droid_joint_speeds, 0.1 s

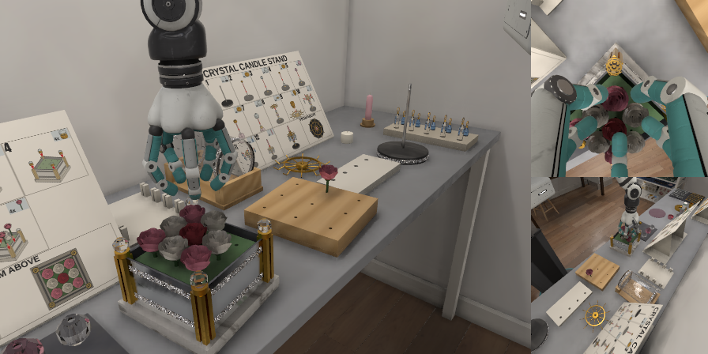R joints -28 53 90 0 37 -134, 576 273 174, 0 0 -100, -95 32 0, 50, tips 0 -33 146, 31 -10 146, 20 27 146, -19 27 146, -32 -11 146. Torso joints 880. Base. Camera 242 738 431, 38 -83 -41, -91 -40 -3

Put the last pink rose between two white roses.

[0.23, -0.30, 0.59, -0.01, -0.29, -0.07, 0.67, 0.000, 0.000, 0.000, 0.000, 0.000, 0.000, 0.000, 0.000, 0.000, 0.000, 0.000, 0.000, 0.000, 0.000, 0.000, 0.000, 0.000, 0.000, 0.00]
